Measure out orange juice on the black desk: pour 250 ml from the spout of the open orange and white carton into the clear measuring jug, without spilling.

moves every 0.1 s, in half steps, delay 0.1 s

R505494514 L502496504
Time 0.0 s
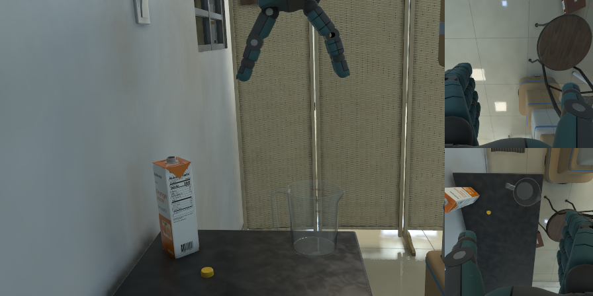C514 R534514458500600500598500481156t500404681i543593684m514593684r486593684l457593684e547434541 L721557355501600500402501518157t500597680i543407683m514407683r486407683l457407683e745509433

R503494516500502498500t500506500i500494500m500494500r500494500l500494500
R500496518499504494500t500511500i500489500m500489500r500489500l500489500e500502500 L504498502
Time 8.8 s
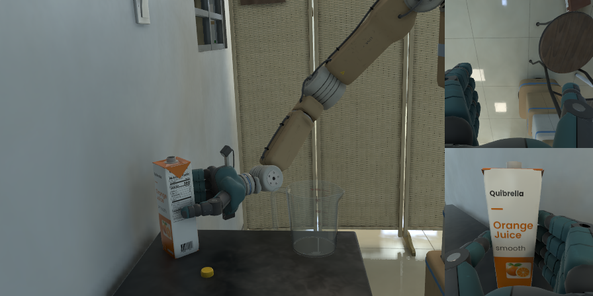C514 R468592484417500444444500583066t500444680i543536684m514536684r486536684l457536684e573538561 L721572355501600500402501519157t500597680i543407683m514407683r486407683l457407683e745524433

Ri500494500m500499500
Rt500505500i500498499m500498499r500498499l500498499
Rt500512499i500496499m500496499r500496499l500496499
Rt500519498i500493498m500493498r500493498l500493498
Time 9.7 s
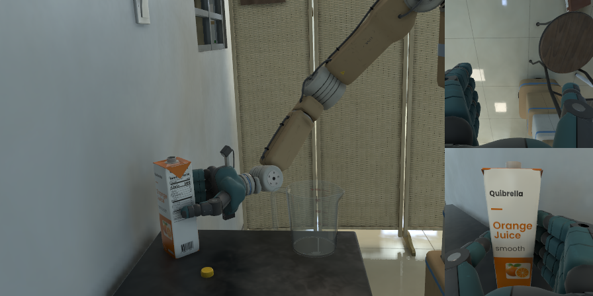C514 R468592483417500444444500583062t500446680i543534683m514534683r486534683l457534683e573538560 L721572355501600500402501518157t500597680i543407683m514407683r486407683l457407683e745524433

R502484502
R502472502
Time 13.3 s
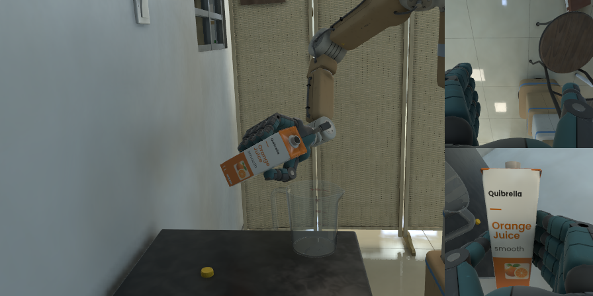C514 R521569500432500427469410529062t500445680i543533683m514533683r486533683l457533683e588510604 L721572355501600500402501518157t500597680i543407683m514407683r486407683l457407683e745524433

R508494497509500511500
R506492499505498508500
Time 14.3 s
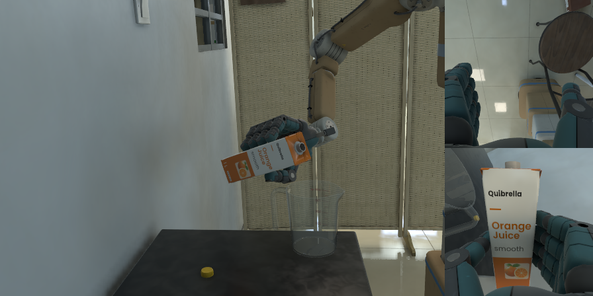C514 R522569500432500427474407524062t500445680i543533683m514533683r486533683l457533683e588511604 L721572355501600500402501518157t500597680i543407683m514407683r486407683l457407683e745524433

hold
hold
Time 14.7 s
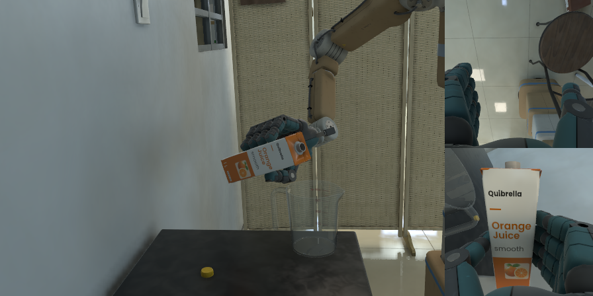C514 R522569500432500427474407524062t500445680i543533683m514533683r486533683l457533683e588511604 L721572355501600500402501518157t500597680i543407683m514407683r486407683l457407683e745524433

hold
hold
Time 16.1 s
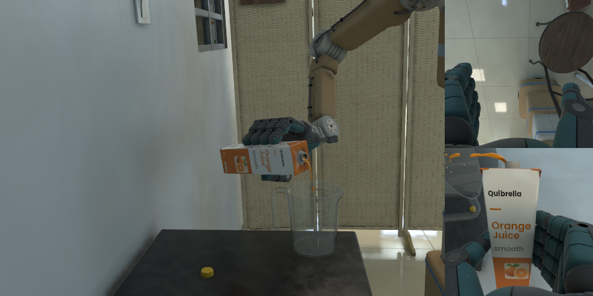C514 R522568499432500427491401508062t500445680i543533683m514533683r486533683l457533683e588510605 L721572355501600500402501518157t500597680i543407683m514407683r486407683l457407683e745524433

R502492500503500506500
hold
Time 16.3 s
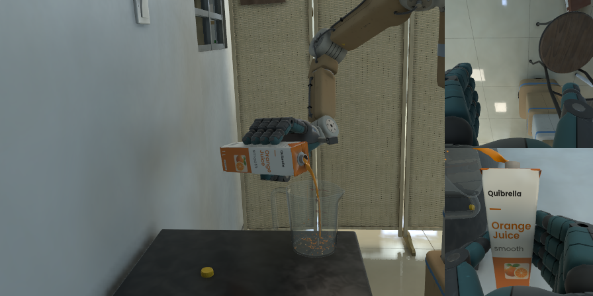C514 R522568499432500427494400506062t500445680i543533683m514533683r486533683l457533683e588511605 L721572355501600500402501518157t500597680i543407683m514407683r486407683l457407683e745524433

R504492502
hold
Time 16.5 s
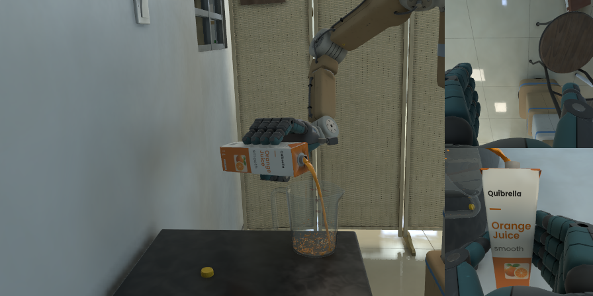C514 R522568499432500427494400507062t500445680i543533683m514533683r486533683l457533683e588511605 L721572355501600500402501518157t500597680i543407683m514407683r486407683l457407683e745524433

hold
hold
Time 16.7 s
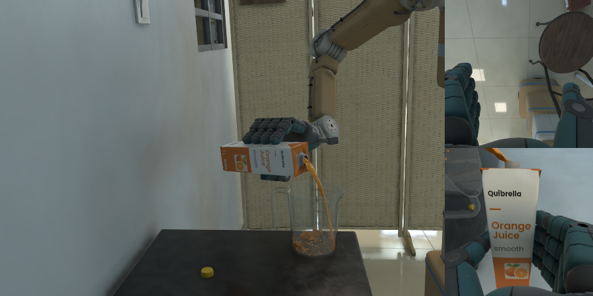C514 R522568499432500427493400507062t500445680i543533683m514533683r486533683l457533683e588510605 L721572355501600500402501518157t500597680i543407683m514407683r486407683l457407683e745524433

hold
hold
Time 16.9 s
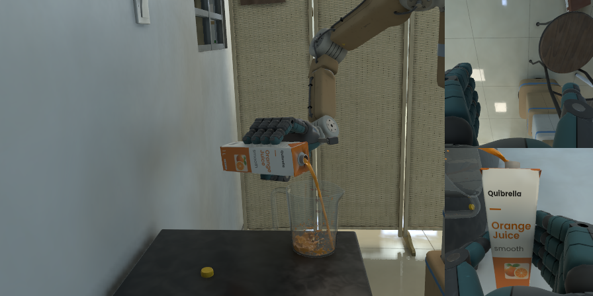C514 R522568499432500427493400507062t500445680i543533683m514533683r486533683l457533683e588510605 L721572355501600500402501518157t500597680i543407683m514407683r486407683l457407683e745524433

hold
hold
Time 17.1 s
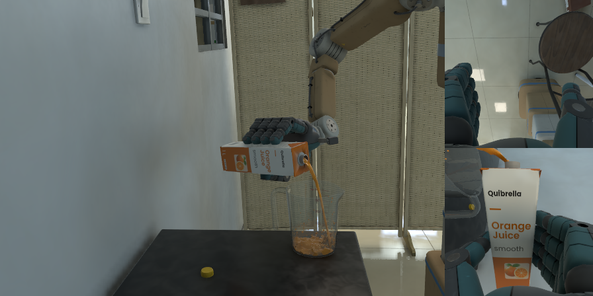C514 R522568499432500427493400507062t500445680i543533683m514533683r486533683l457533683e588510605 L721572355501600500402501518157t500597680i543407683m514407683r486407683l457407683e745524433

hold
hold
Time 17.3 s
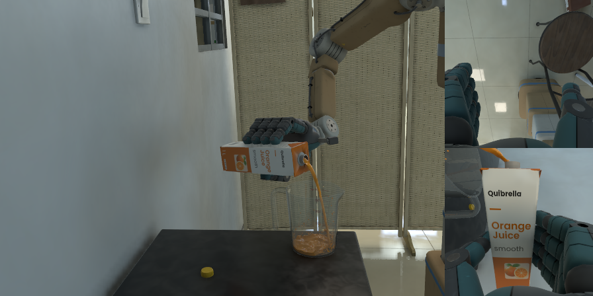C514 R522568499432500427493400507062t500445680i543533683m514533683r486533683l457533683e588510605 L721572355501600500402501518157t500597680i543407683m514407683r486407683l457407683e745524433

hold
hold
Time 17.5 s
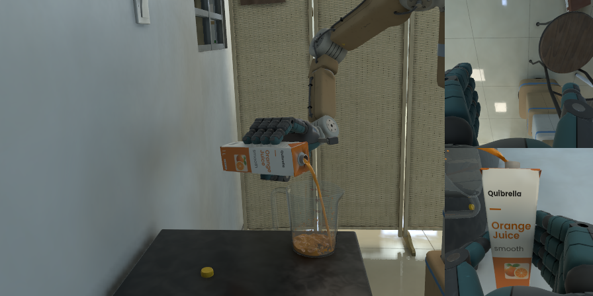C514 R522568499432500427493400507062t500445680i543533683m514533683r486533683l457533683e588510605 L721572355501600500402501518157t500597680i543407683m514407683r486407683l457407683e745524433

hold
hold
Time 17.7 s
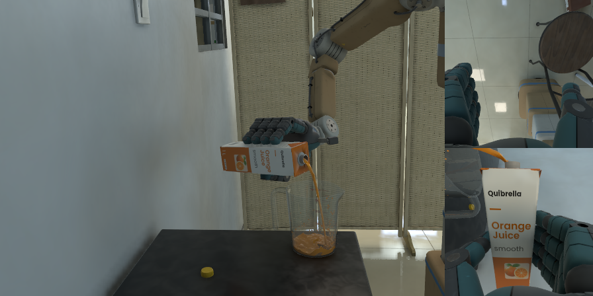C514 R522568499432500427493400507062t500445680i543533683m514533683r486533683l457533683e588510605 L721572355501600500402501518157t500597680i543407683m514407683r486407683l457407683e745524433

hold
hold
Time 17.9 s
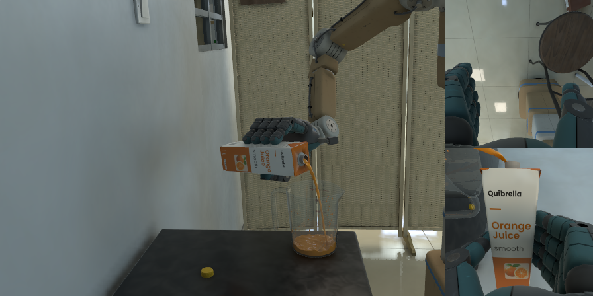C514 R522568499432500427493400507062t500445680i543533683m514533683r486533683l457533683e588510605 L721572355501600500402501518157t500597680i543407683m514407683r486407683l457407683e745524433

hold
hold
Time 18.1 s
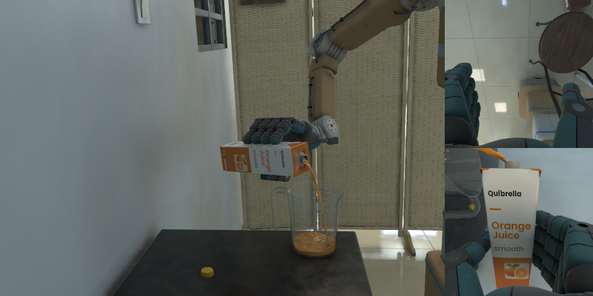C514 R522568499432500427493400507062t500445680i543533683m514533683r486533683l457533683e588510605 L721572355501600500402501518157t500597680i543407683m514407683r486407683l457407683e745524433

hold
hold
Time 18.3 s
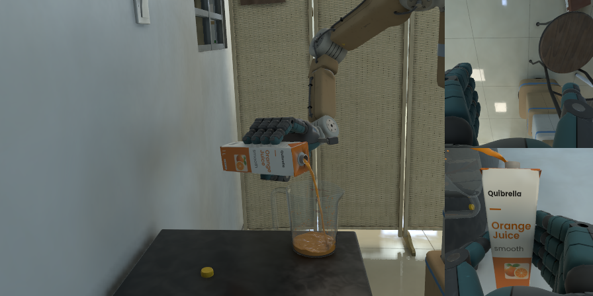C514 R522568499432500427493400507062t500445680i543533683m514533683r486533683l457533683e588510605 L721572355501600500402501518157t500597680i543407683m514407683r486407683l457407683e745524433

hold
hold
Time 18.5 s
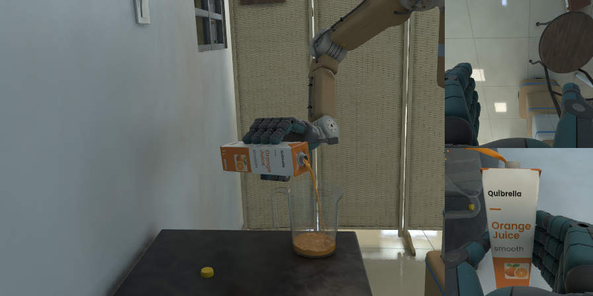C514 R522568499432500427493400507062t500445680i543533683m514533683r486533683l457533683e588510605 L721572355501600500402501518157t500597680i543407683m514407683r486407683l457407683e745524433

hold
hold
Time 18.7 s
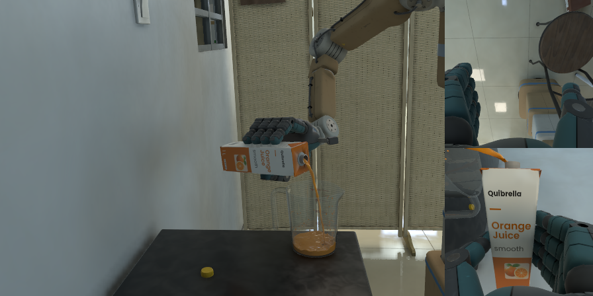C514 R522568499432500427493400507062t500445680i543533683m514533683r486533683l457533683e588510605 L721572355501600500402501518157t500597680i543407683m514407683r486407683l457407683e745524433

hold
hold
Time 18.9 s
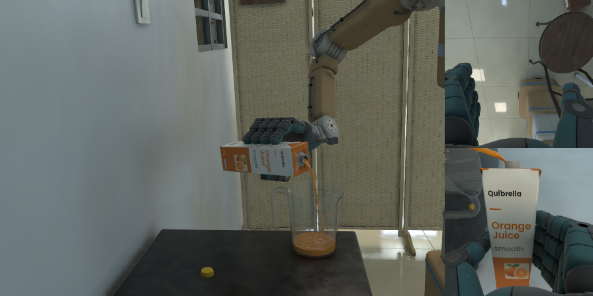C514 R522568499432500427493400507062t500445680i543533683m514533683r486533683l457533683e588510605 L721572355501600500402501518157t500597680i543407683m514407683r486407683l457407683e745524433

hold
hold
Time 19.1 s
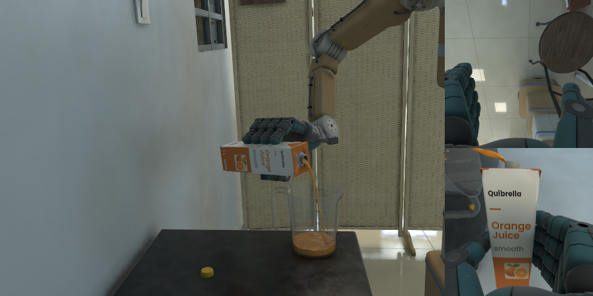C514 R522568499432500427493400507062t500445680i543533683m514533683r486533683l457533683e588510605 L721572355501600500402501518157t500597680i543407683m514407683r486407683l457407683e745524433

hold
R502492502504500504500
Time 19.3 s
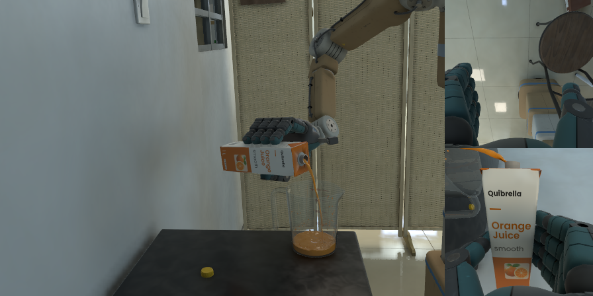C514 R522568499432500427493400507062t500445680i543533683m514533683r486533683l457533683e588510605 L721572355501600500402501518157t500597680i543407683m514407683r486407683l457407683e745524433

R502490502505500506500
R502490500505500506500
